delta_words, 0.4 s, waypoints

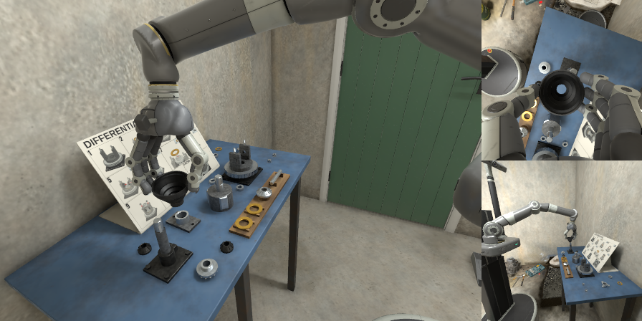R -174 301 482, -5 97 -25, -98 1 22, 80, tips 0 -53 176, 30 41 178, 0 50 178, -30 37 178. Base. Camera 520, -3 47 88, 100 7 0

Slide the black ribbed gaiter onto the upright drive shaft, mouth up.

R left 34 down 7 near 29 tipnear 7 cw 8 tipleft 3 close 14t500516498i500493499m500483498r500497499 B500500500
